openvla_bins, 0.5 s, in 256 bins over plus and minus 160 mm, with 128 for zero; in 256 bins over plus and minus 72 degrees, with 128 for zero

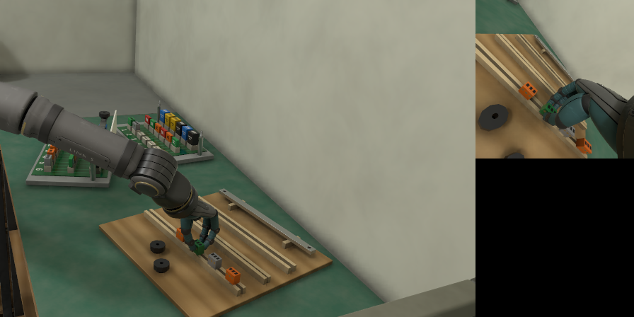R -75 163 993, -7 90 42, 77 -22 60, 11, tips 13 27 104, 20 50 105, 6 50 105. Base. Camera 590, 11 -91 -39

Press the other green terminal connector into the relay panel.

125 91 132 128 128 128 0 128 128 128 128 128 128 128 128 128 128 128 128
